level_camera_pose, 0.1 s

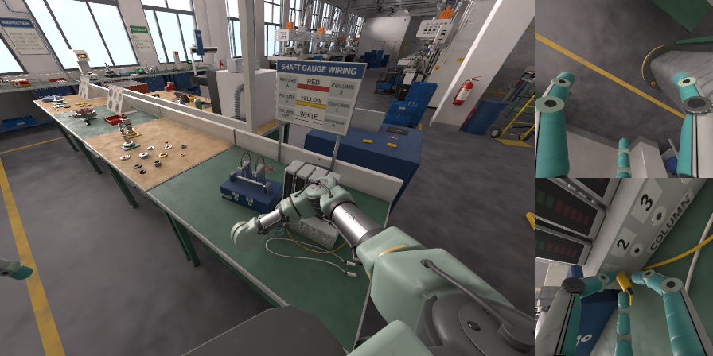R 50 609 511, 51 50 70, -29 86 -41, 28, tips 0 -22 147, 19 11 147, -20 11 146. L -476 298 107, 0 100 0, 91 0 41, 142, tips 0 82 147, 71 -41 147, -71 -41 147. Base. Head -24 37. Camera 656, 0 60 80, 100 0 0
R512652378551550570471586459028t500500500i500500500m500500500 L381574277500600500591500541142t500500500i500500500m500500500 B500500500 E500500

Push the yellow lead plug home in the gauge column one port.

R510646375550552569470585458028t500499500
